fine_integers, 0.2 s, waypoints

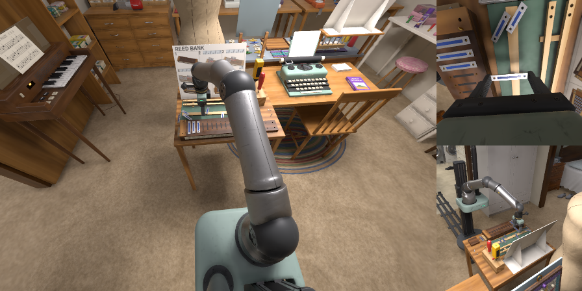R 698 162 828, 0 0 -100, 100 -4 0, 80. Camera 5 143 1452, 57 -6 -82, -10 -100 0
69803,16182,82832,22671,21711,58,8042

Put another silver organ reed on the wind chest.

65206,16509,84275,22491,21942,19,7102
